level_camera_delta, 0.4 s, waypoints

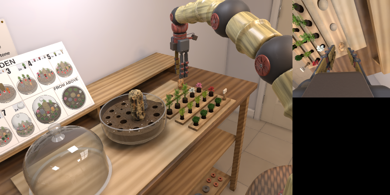R 126 525 1116, -1 100 -1, -42 1 91, 44. Camera 644, -5 51 86, 100 9 0

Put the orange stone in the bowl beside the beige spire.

R501556503501497499500
